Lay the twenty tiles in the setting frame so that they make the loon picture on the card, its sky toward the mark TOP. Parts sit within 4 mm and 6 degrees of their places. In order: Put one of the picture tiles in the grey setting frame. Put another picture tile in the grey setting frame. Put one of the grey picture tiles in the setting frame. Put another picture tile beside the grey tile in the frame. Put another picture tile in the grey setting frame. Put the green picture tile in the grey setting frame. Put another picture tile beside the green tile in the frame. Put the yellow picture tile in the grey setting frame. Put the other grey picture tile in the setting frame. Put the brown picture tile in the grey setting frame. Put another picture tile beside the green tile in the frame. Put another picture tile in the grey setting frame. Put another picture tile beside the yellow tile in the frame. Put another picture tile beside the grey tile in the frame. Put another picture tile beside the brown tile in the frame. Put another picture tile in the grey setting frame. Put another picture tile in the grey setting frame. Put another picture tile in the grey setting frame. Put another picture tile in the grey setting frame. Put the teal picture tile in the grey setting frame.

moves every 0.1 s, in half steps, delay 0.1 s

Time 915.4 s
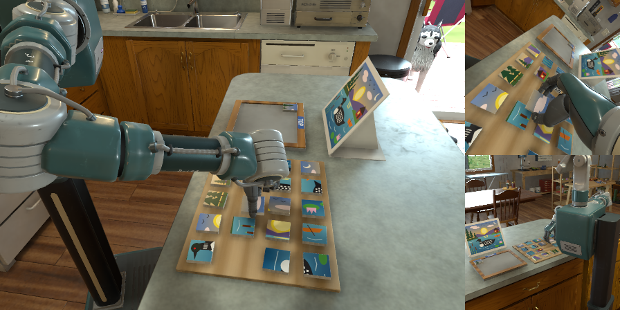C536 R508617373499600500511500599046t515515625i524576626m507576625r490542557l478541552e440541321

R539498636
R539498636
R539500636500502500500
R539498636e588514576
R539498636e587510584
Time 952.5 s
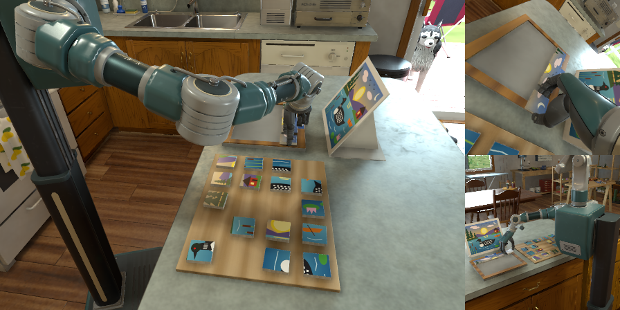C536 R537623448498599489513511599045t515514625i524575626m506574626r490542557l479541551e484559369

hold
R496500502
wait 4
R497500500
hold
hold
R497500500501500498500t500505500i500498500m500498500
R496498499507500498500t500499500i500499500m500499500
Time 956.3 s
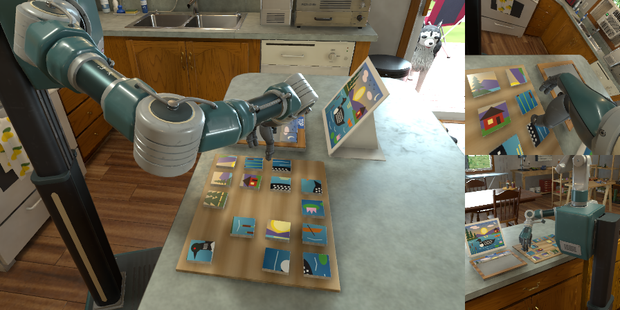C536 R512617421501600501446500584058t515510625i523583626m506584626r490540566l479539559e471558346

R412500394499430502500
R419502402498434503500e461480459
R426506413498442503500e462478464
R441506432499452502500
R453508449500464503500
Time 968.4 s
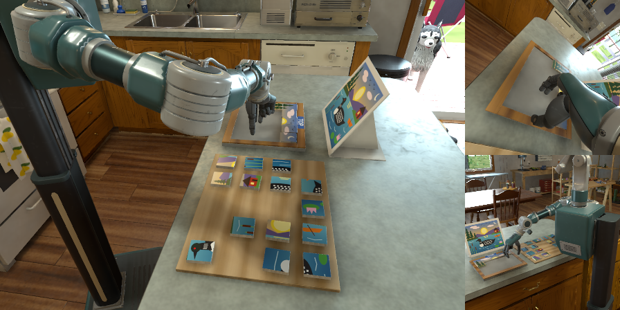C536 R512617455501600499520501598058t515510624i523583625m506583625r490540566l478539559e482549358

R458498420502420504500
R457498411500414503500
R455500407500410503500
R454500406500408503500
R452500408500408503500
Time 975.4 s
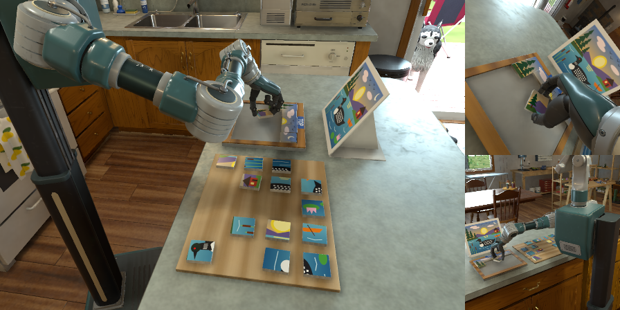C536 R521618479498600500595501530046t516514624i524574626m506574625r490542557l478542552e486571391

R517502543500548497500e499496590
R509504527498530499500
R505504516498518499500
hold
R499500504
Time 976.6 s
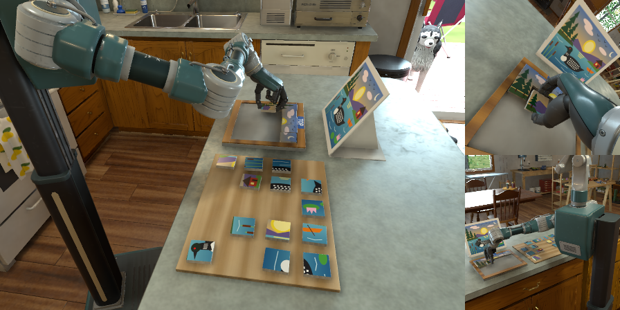C536 R527619491499600500599501485045t516514624i524574626m506574625r490542557l478542552e486571412

R497506498
R495514496500502497500
R495518496
R497518500500502500500
R499512504
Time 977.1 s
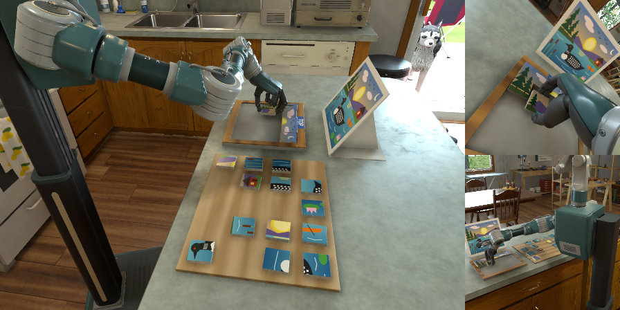C536 R526622490500600500599500484045t516514624i524574626m506574625r490542557l478542552e485572412

R498508509
R498506509
R496506505
R498504503
hold
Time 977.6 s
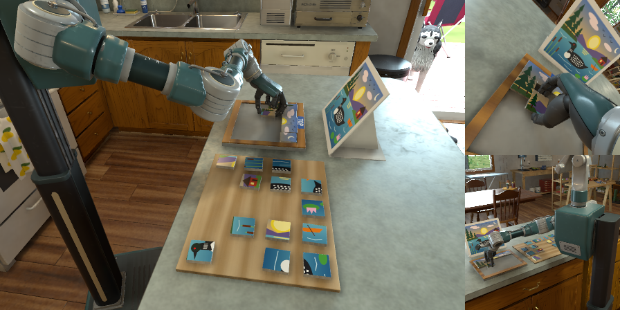C536 R527625492500600500599500483045t516514624i524574626m506574625r490542557l478542552e485573413

hold
R497500500500500497500t500507500m500497500
R496498502499500492500t500502500i500499500m500499500
R494492501498498483500t500499500i500501500m500501500
R492490501496498476500t500499500
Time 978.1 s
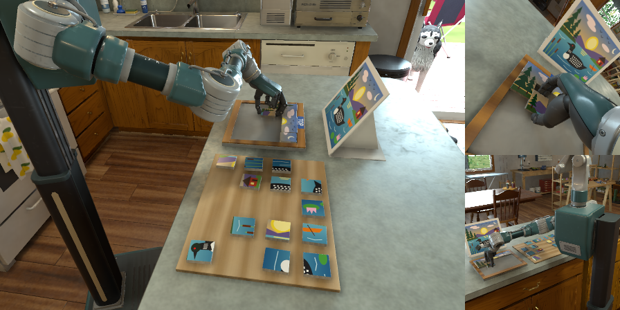C536 R527624492503600500599497483047t515513625i524574626m506575625r490542557l478542552e484573413

R494492498496498479500t500498500i500502500m500502500
R498494499497500485500t500498500i500503500m500503500r500500501
R511496496499500492500t500496500i500508500m500507500r500499504l500500502
R520498497t500499500l501498505
R524500496m500504500l500499503
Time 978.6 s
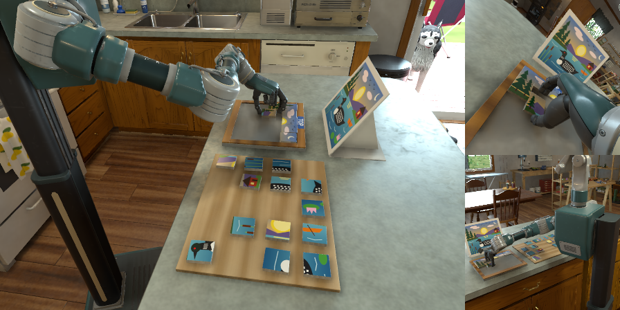C536 R528623491517599497597483485057t515509625i524581626m507581625r490541559l478542553e484574413

R520500497r501498504l501497504
R513498500l501498503e505490504
R507498500r500499503
Rr500500502l500500501
Rl500501501
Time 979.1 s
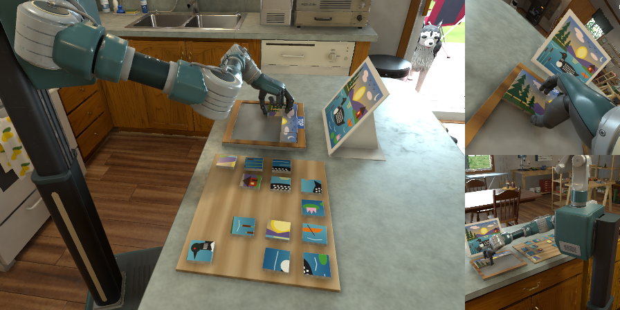C536 R532623490517599498597483484059t515509625i524583626m507583625r490539564l479538558e485572413

Rr500501501
Rr500501501
Rt499501500
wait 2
R494496501t500502500
R492492501
R492480494499498504500t500501500
R495470481501494508500
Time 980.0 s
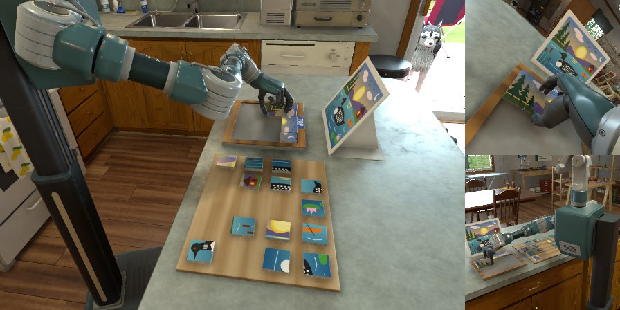C536 R532622490517599498597483484057t515511625i524583626m507583625r490540566l479539559e485572412

R497470458501486511500
R494482432500476513500
R493492398499464514500e504482367
R491498374501456516500e492474337
R489500360499452514500e473470328
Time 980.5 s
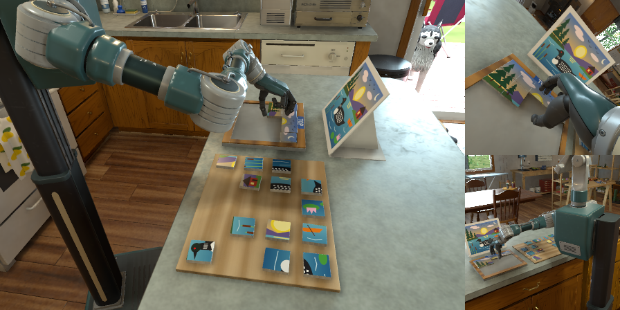C536 R530617474507600500600493505057t515511625i524583626m507583625r490540566l479539559e487569394

R486500361499452512500t500499500e457466336
R485500362498452509500
R487498363501452506500
R487498363500452503500
R487500363502452501500
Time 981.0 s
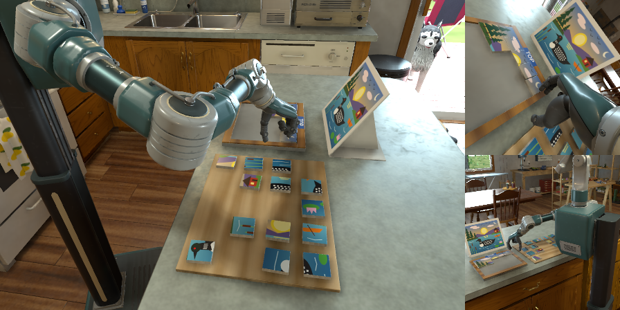C536 R527617438500600500589500545058t515510625i524583626m507583625r490540566l479539559e476560353

R485500365502454501500
R489498367502454501500
R489498370502456501500
R489500373500456500500
R486502373500456500500
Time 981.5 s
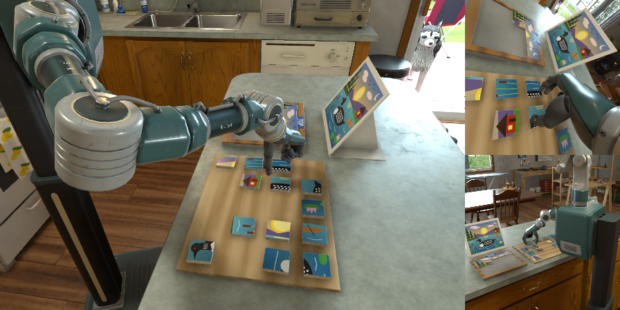C536 R524617404500600500565500576058t515510625i524583626m507583625r490540566l479539559e455549330

R486500373500454500500
R488500377502454501500
R488500385502456501500
R489504403502464501500
R491504427500472500500
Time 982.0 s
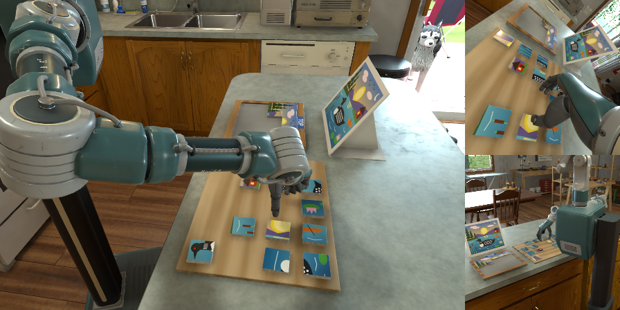C536 R522618372500600501532499595058t515510625i524583626m507583625r490540566l479539559e444545323

R494504452500480500500
R495506471497488500500
R495504486497494500500
R496502495
hold
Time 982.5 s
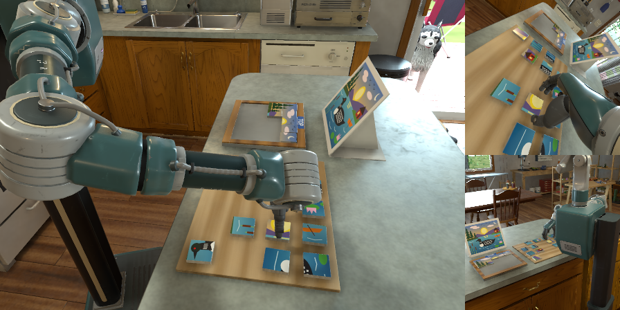C536 R521619362500600500520500598058t515510625i524583626m507583625r490540566l479539559e443545323

R497500500500500500500
hold
R498498503
hold
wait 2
R496512502e506496502
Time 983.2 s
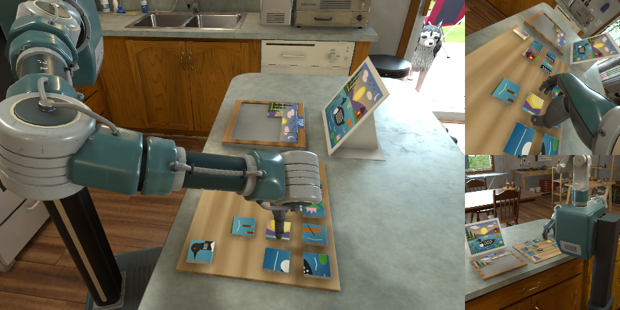C536 R521620362500600500520500598058t515510625i524583626m507583625r490540566l479539559e443546323

R495524504e509502505
R496528502
R496528502
R497520500
R498510503
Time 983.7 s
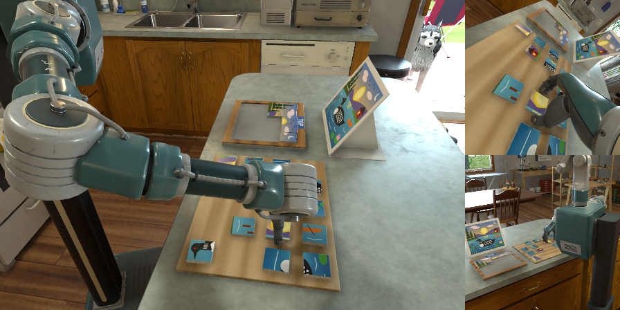C536 R521626362500600500520500598058t515510625i524583626m507583625r490540566l479539559e445546324

R498504503
hold
R497502500
Rm499502501
hold
Rt500505500i500495500m500495500
Rt500511500i500489500m500489500
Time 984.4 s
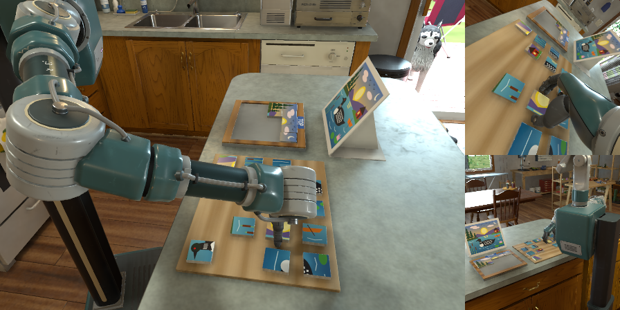C536 R521626362500600501520499598058t515510625i524583626m506583625r490540566l479539559e445547324

Rt500512500i500488500m500488500
Rt500500499i500499500m500499500
Rt500504499i499500499r500500499l500500499
Rt501508499i499499499m500499499r500500497l500500497
R496500502l501500497
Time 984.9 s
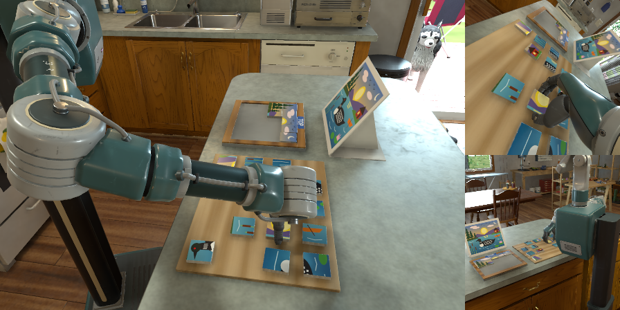C536 R521626362500600501520499598047t515515624i524578625m506578625r490540565l479539559e445547324

R496494502t501508499i500495499m500496499r500500497
R496484502m500495499r500500497l501501498
R496472502i500495500l500500498
R498466506500502500500t500508499r499500497l500500498
R499466514500506500500l500500498
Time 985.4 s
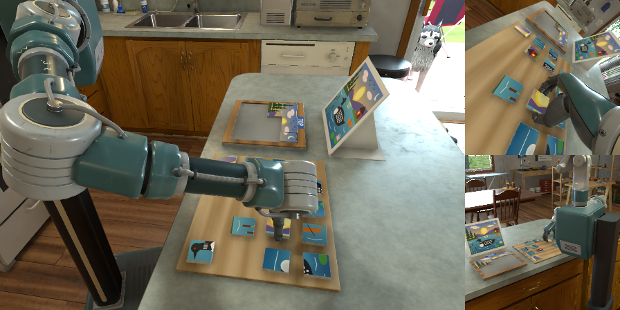C536 R521623362500600500520500598046t515516624i524577625m507577625r491540561l479540555e444546324

R499470534500512500500r500501497l500501498
R499476557500520500500
R500486586500532500500
R502494612497542500500r499501499l500501499
R502500628497548500500
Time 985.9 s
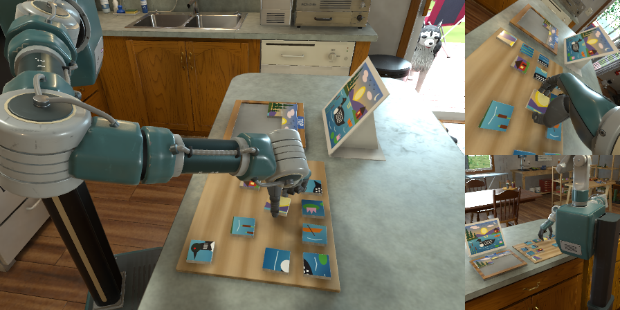C536 R521618376500600500537500593046t515516624i524577626m507577625r490541558l479541552e443544323

R501498627498548499500
R500498618501546498500e541506522
R501498617501544498500e551518532
R502498615498544499500e554538539
R500500621498546499500e561558555
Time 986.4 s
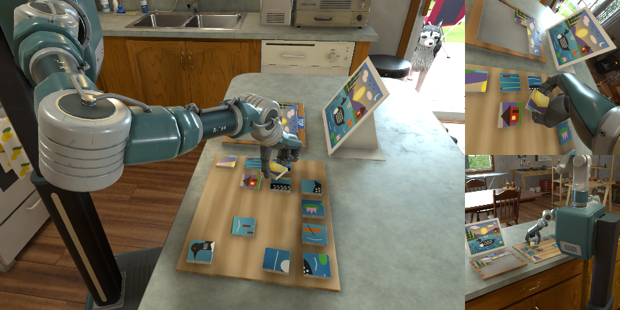C536 R522617407499600500570501572046t515516624i524577626m507577625r490542557l478541552e452547328

R503500631500550497500e574562575
R503498641500554497500e585562596
R505498645500556497500
R505498645500556497500
R503500644498556499500
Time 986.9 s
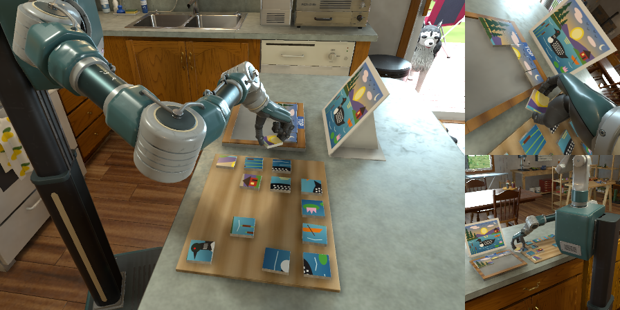C536 R523617437500600500592500539046t515516624i524577626m507577625r490542557l478541552e472562349

R501500637498552499500e560540662
R501502627498548499500e542528659
R500504608498542499500e525518641
R498504584498532499500
R498504559498522499500
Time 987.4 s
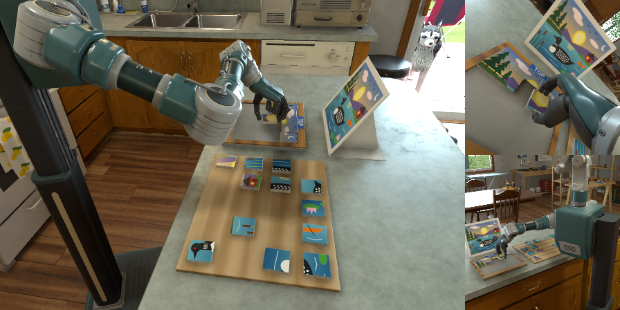C536 R524618472499600500600501493046t515516624i524577626m507577625r490542557l478541552e485572388

R499504534498514499500
R498504519500508500500
R498502509
hold
R498500503
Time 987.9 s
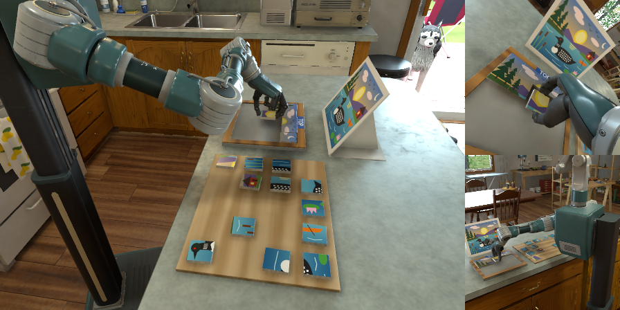C536 R524619479499600500599501484046t515516624i524577626m507577625r490542557l478541552e485574400

hold
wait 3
R500506500
R500514500500500497500
R500520500
R499520502
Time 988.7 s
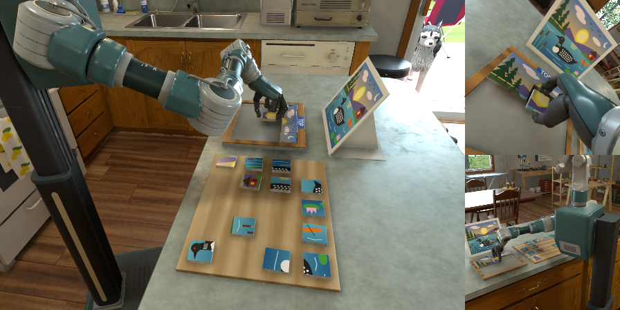C536 R525621479500600500599500484046t515516624i524577626m507577625r490542557l478541552e485574400

R498514506
R498508509
R498504506
R498506503
Rt502508500m499497500r500501499
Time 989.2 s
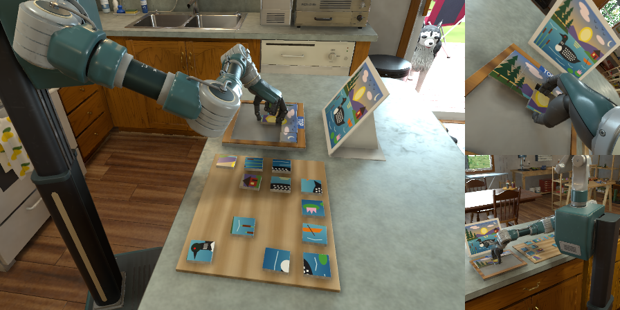C536 R525624480500600500599500484046t515516624i524577626m507577625r490542557l478541552e484576401

R499502502
hold
hold
R497500500500502497500t501504500i500498500m500498500
R496498502499502494500t500500499i500499500m501500500
R493494500497500485500t500499500i500501500m500501500
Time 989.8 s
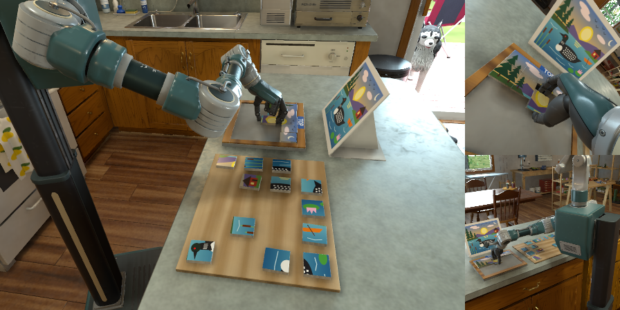C536 R525624480501600500599499484046t515516625i524577626m506577625r490542556l478541552e484576401

R491490498496498476500t500498500i500502500m500502500
R494490498496498476500t500498500i500503500m500503500
R500494497498498483500t500497500i500504500m500504500r500499501l500499501e504494498
R510498497499500492500t500496500i500505500m500504500r500499504l500499504
R520498497i500503500l500499503
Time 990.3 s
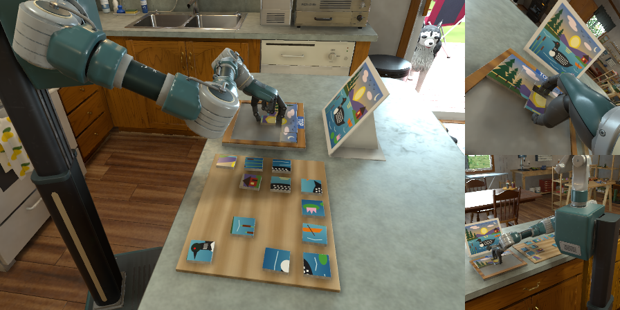C536 R525623479516599498598484485053t515513624i524580626m506581625r490542557l478541552e484576400

R522500497r500499507l501498503
R521500499l501498503
R513500500r500499504
R507500500t501501500r500500502
Rl500500502
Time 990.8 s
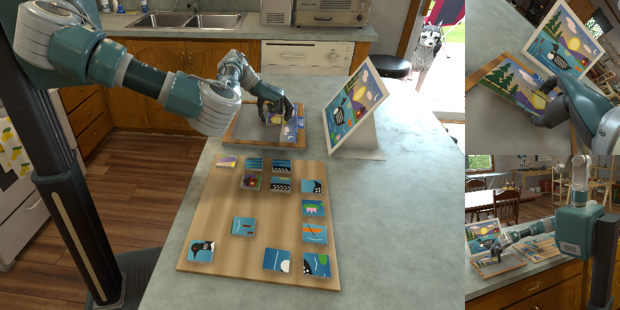C536 R530623478517599497597483485059t514509625i524583626m506583625r490540565l479538557e485575400

Rt501502500
hold
Rl501501501
Rt501502500
hold
Rt501503500
R496498502
R493496502
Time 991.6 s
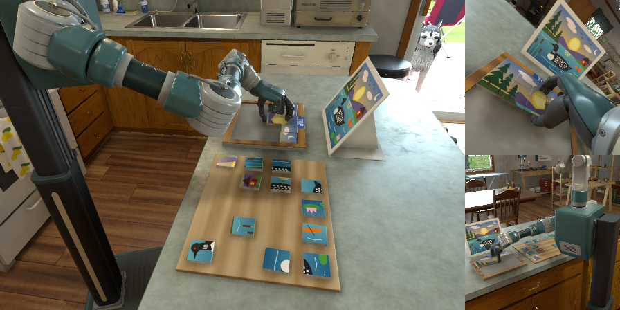C536 R531623478517599498597483485058t515510624i524583626m506583625r490540566l479539560e485575400

R490486500499500502500
R488472493501500506500t500500499
R481468478501500511500t500499500
R471476460503500512500
R455488437501502511500e496496434
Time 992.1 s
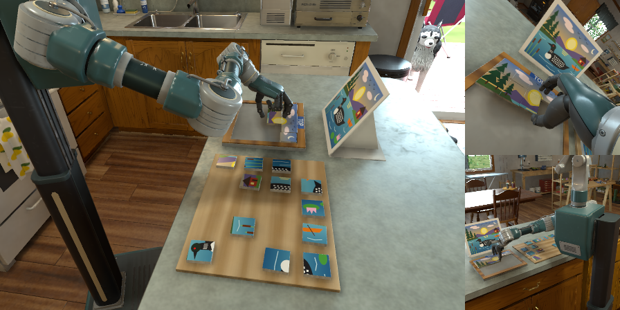C536 R528618475512599498598488485057t515511624i524583626m506583625r490540566l479539560e485574398

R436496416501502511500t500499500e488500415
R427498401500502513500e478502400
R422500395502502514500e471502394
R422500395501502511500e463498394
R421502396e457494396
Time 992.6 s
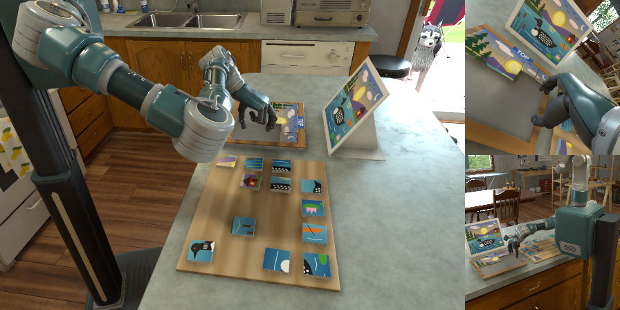C536 R511617452502600501599498483058t515510624i524583626m506583625r490540566l479539560e481574376

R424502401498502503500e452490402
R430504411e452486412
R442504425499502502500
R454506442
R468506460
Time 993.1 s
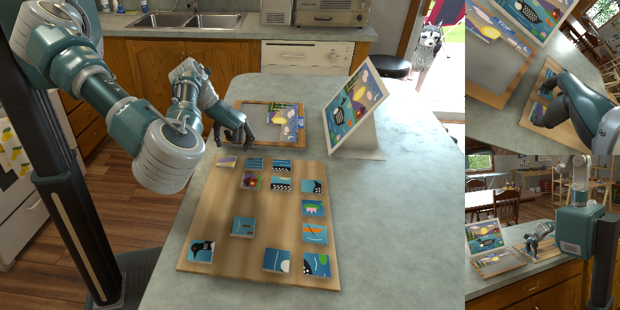C536 R494618429501600500598499482058t515510624i524583626m506583625r490540566l479539560e469571352

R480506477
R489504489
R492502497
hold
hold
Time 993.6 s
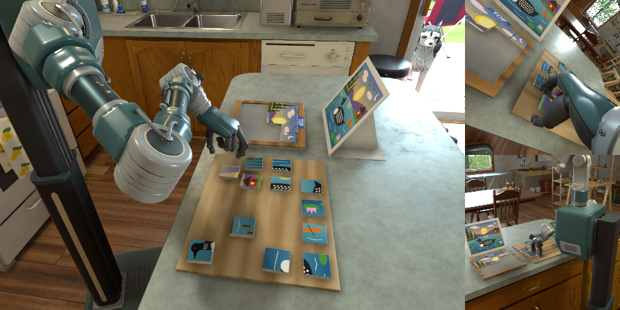C536 R491619424500600500598500482058t515510624i524583626m506583625r490540566l479539560e465570346

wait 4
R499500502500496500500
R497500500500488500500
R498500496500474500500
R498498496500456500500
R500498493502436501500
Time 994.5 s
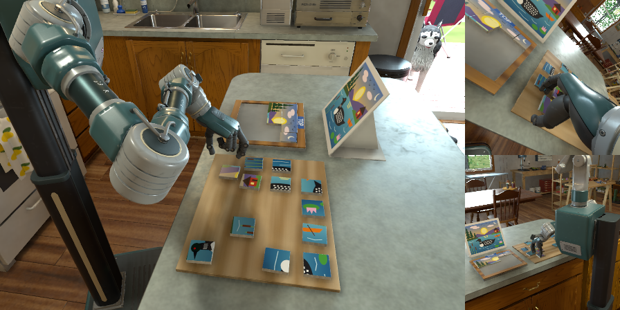C536 R491619424500600500600500490058t515510624i524583626m506583625r490540566l479539560e463568343

R500500493502420501500
R500500490502414501500e446428436
R499500489502412501500
R500498490502414501500
R500498493504418501500
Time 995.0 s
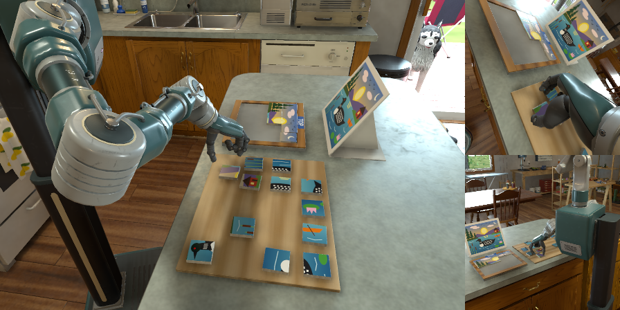C536 R491620422500600499588501547058t515510624i524583626m506583625r490540566l479539560e452554329

R502498494504424501500e488462486
R502498494503430500500
R502498494502432501500
R499500494502428501500
R500498493502426501500
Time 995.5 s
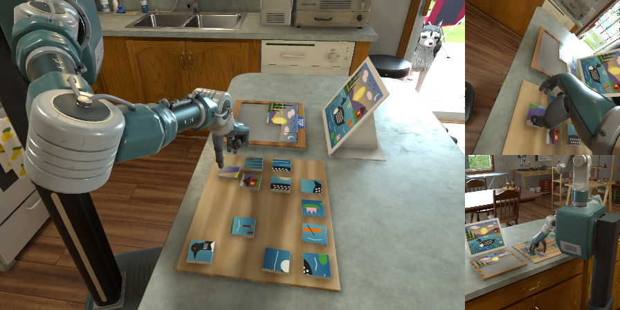C536 R492619419500600499534501594058t515510624i524583626m506583625r490540566l479539560e450546327

R499496494502420501500
R498496493502414501500
R498498493502410501500
R499500492502410501500
R499500492502410501500e555512547
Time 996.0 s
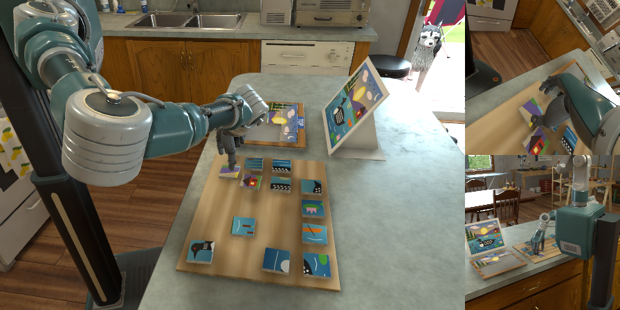C536 R492619417500600500465500594058t515510624i524583626m506583625r490540566l479539560e458549332

R500500490500412500500
R500498490500416500500
R500500493500422500500
R499500494497436500500e537500541
R499502494497450500500
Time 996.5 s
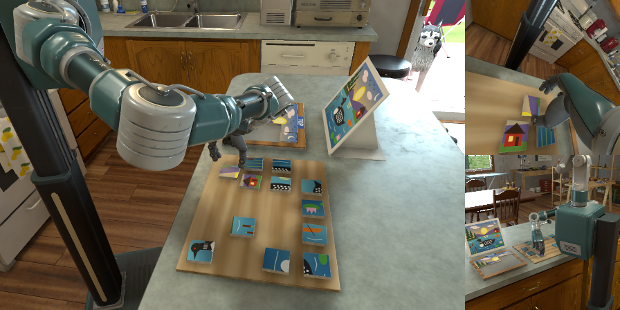C536 R493619414500600502411499545058t515510624i524583626m506583625r490540566l479539560e470552343

R498500496498466499500
R497502498498480499500
hold
R499500502500496500500
R499500502
